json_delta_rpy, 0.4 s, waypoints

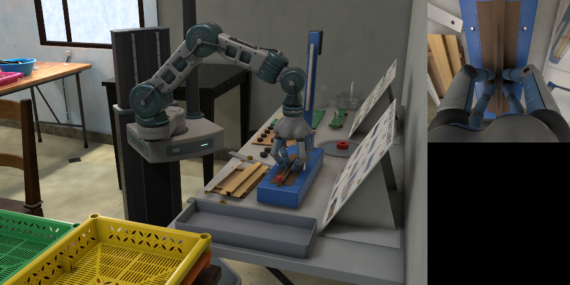R 509 227 74, 0 0 -100, 99 -11 0, 27, tips 0 -23 157, 23 0 157, 0 23 157, -23 0 157. Base. Camera 1571 -578 613, -84 43 -33, 46 89 -2

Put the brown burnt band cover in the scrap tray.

{"arm": {"position": {"x": 0.0, "y": 0.0, "z": 6.0}, "rotation": {"roll": 0.0, "pitch": 0.2, "yaw": 0.2}, "grip": 0.06, "thumb": {"thumb_x": 0.0, "thumb_y": 12.6, "thumb_z": -6.6}, "index": {"index_x": -20.4, "index_y": 0.0, "index_z": -10.7}, "middle": {"middle_x": 0.0, "middle_y": -20.4, "middle_z": -10.7}, "ring": {"ring_x": 20.4, "ring_y": 0.0, "ring_z": -10.7}}, "base": {"forward": 0.7, "left": 0.0, "turn_left": 0.0}}
